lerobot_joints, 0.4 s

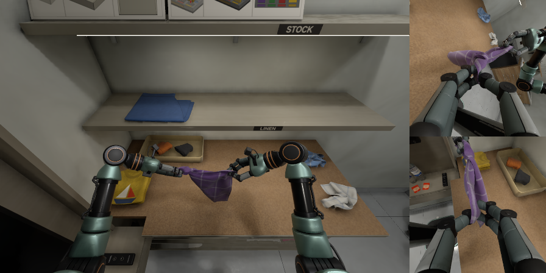R joints 15 9 110 57 -103 36, 496 -108 1100, 16 72 -68, 98 -21 0, 0, tips 0 -4 145, 12 5 148, -12 3 146. L joints 15 13 103 72 -96 87, 499 104 1097, 10 -84 -53, -45 -51 73, 0, tips 0 1 144, 12 -3 148, -12 0 146. Torso joints 850. Base. Head 0 42. Camera 138 0 1619, 74 0 -67, 0 -100 0
{"right_j1.pos": 15.1, "right_j2.pos": 9.3, "right_j3.pos": 110.4, "right_j4.pos": 57.5, "right_j5.pos": -102.6, "right_j6.pos": 36.2, "right_grip.pos": 0, "right_thumb_x.pos": 0.0, "right_thumb_y.pos": -4.1, "right_thumb_z.pos": 145.1, "right_index_x.pos": 11.5, "right_index_y.pos": 5.2, "right_index_z.pos": 147.7, "right_middle_x.pos": -11.5, "right_middle_y.pos": 2.5, "right_middle_z.pos": 146.3, "left_j1.pos": 14.5, "left_j2.pos": 13.1, "left_j3.pos": 102.7, "left_j4.pos": 71.5, "left_j5.pos": -95.9, "left_j6.pos": 87.1, "left_grip.pos": 0, "left_thumb_x.pos": 0.0, "left_thumb_y.pos": 1.1, "left_thumb_z.pos": 144.3, "left_index_x.pos": 11.5, "left_index_y.pos": -3.3, "left_index_z.pos": 148.2, "left_middle_x.pos": -11.5, "left_middle_y.pos": -0.3, "left_middle_z.pos": 145.6, "t1.pos": 850.5, "forward.pos": 0.0, "left.pos": 0.0, "turn_left.pos": 0.0, "pan.pos": 0.1, "tilt.pos": 42.1}

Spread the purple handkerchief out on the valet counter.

{"right_j1.pos": 14.6, "right_j2.pos": 9.5, "right_j3.pos": 110.3, "right_j4.pos": 58.0, "right_j5.pos": -102.0, "right_j6.pos": 36.0, "right_grip.pos": 0, "right_thumb_x.pos": 0.0, "right_thumb_y.pos": 20.9, "right_thumb_z.pos": 129.1, "right_index_x.pos": 11.5, "right_index_y.pos": -17.3, "right_index_z.pos": 135.1, "right_middle_x.pos": -11.5, "right_middle_y.pos": -17.4, "right_middle_z.pos": 135.1, "left_j1.pos": 12.3, "left_j2.pos": 14.2, "left_j3.pos": 102.3, "left_j4.pos": 75.2, "left_j5.pos": -91.8, "left_j6.pos": 101.4, "left_grip.pos": 0, "left_thumb_x.pos": 0.0, "left_thumb_y.pos": -22.2, "left_thumb_z.pos": 129.3, "left_index_x.pos": 11.5, "left_index_y.pos": 19.6, "left_index_z.pos": 135.0, "left_middle_x.pos": -11.5, "left_middle_y.pos": 17.7, "left_middle_z.pos": 135.2, "t1.pos": 850.5, "forward.pos": 0.1, "left.pos": -0.2, "turn_left.pos": 0.0, "pan.pos": 0.1, "tilt.pos": 42.1}
